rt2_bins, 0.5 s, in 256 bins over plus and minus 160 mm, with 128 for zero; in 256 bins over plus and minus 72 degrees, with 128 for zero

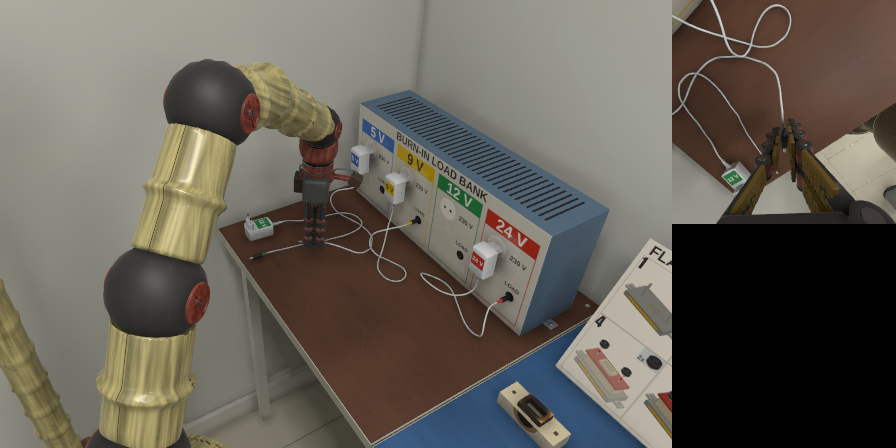R 578 321 104, -3 4 -100, -71 -70 0, 9. Base. Camera -22 -417 883, 53 59 -62, 75 -66 1

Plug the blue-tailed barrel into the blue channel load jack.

0 184 165 135 132 132 40 255 128 128 128
